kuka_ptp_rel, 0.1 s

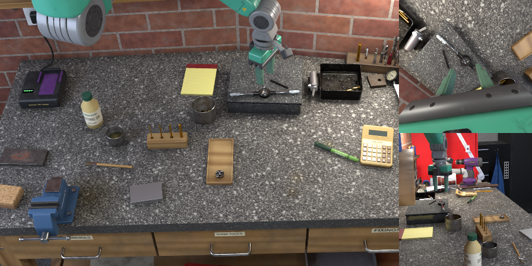R joints -69 88 122 88 -89 -58 14, 443 261 138, 0 1 -100, -55 -84 -1, 48. Torso joints 561. Base. Camera 383 -1106 1372, -8 68 -73, 100 3 -8

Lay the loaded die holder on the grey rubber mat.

END
